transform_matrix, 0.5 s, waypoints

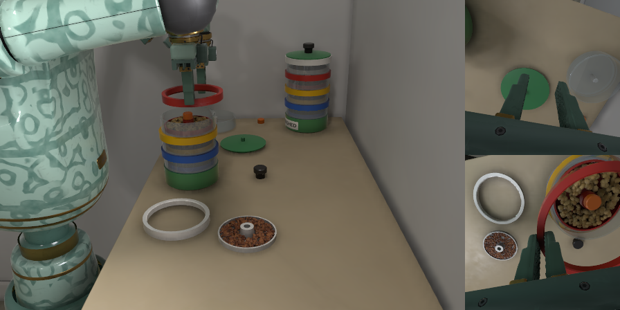R 336 75 1056, 1 -1 -100, 1 100 -1, 8. L 342 393 995, -1 0 -100, 0 100 0, 36. Base. Camera 432 -853 1324, -1 92 -40, 100 -1 -4
right matrix: -1.000 0.013 0.008 0.336 0.013 1.000 -0.011 0.075 -0.008 -0.011 -1.000 1.056; gripper: 0.008
left matrix: -1.000 0.003 -0.008 0.342 0.003 1.000 -0.003 0.393 0.008 -0.003 -1.000 0.995; gripper: 0.036
base: 0.000 0.000 0.000

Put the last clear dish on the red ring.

right matrix: -1.000 0.003 0.011 0.320 0.003 1.000 -0.002 0.091 -0.011 -0.002 -1.000 1.030; gripper: 0.006
left matrix: -1.000 0.004 -0.009 0.351 0.004 1.000 0.006 0.502 0.009 0.006 -1.000 0.941
